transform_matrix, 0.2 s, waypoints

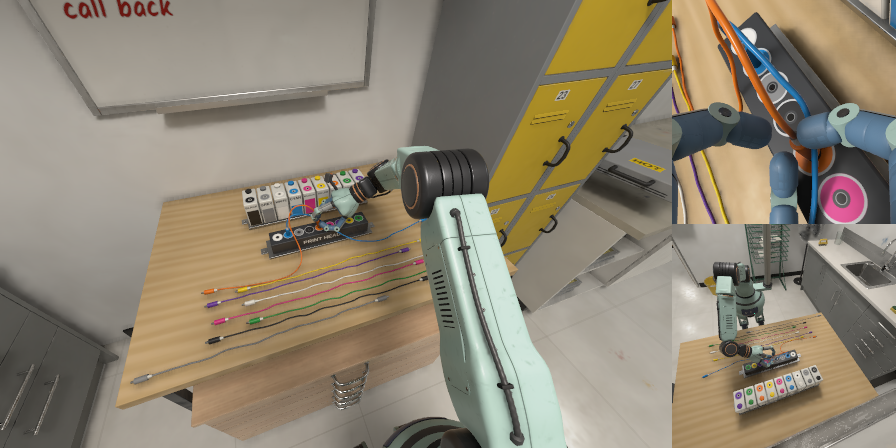R 626 56 88, 15 79 -60, 38 -60 -70, 18, tips 0 -17 132, 14 9 133, -14 8 133. Base. Camera 49 184 647, 68 -23 -70, -32 -95 0
matrix: 0.912 0.384 0.145 0.626 0.128 -0.601 0.789 0.056 0.390 -0.700 -0.597 0.088; gripper: 0.018; thumb: 0.000 -0.017 0.132; index: 0.014 0.009 0.133; middle: -0.014 0.008 0.133
base: 0.000 0.000 0.000

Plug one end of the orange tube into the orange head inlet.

matrix: 0.917 0.372 0.145 0.624 0.122 -0.608 0.784 0.059 0.380 -0.701 -0.603 0.086; gripper: 0.019; index: 0.013 0.013 0.134; middle: -0.015 0.009 0.133
